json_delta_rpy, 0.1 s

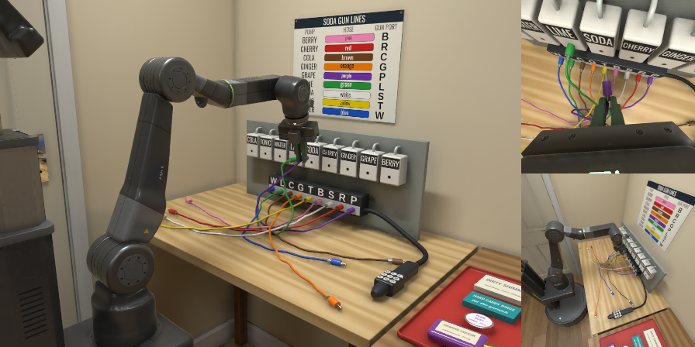R 648 -51 230, 36 12 -93, 31 -95 0, 8. Base. Camera -368 -861 501, 70 68 -24, 70 -72 1

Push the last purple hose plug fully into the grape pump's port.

{"arm": {"position": {"x": -1.4, "y": -21.1, "z": -3.6}, "rotation": {"roll": -0.2, "pitch": 0.1, "yaw": -1.9}, "grip": 0.00}}
